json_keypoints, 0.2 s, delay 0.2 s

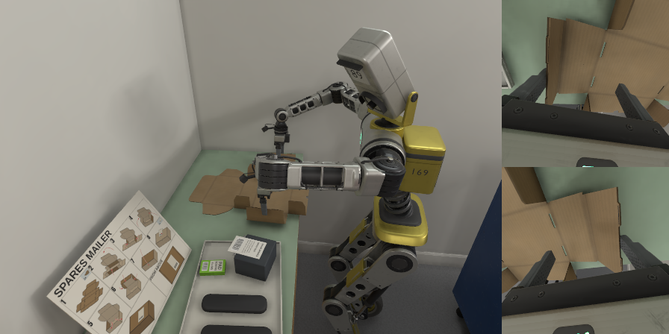R 467 -334 869, -1 16 -99, 9 -98 -16, 110. L 434 38 870, 2 -17 -99, 9 -98 17, 110. Base. Camera 155 1002 1641, 28 -81 -52, -95 -30 -5
{"right": {"points": [468.5, -353.4, 987.7, 461.6, -270.1, 879.8, 472.9, -397.9, 858.7]}, "left": {"points": [431.9, 58.2, 987.8, 439.4, -26.0, 880.6, 428.1, 101.7, 858.5]}, "base": [0.0, 0.0, 0.000]}

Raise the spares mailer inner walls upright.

{"right": {"points": [465.4, -308.8, 994.8, 458.2, -224.7, 887.6, 469.4, -352.1, 865.4]}, "left": {"points": [436.3, 14.0, 994.0, 443.8, -70.5, 887.0, 432.7, 57.1, 864.5]}}
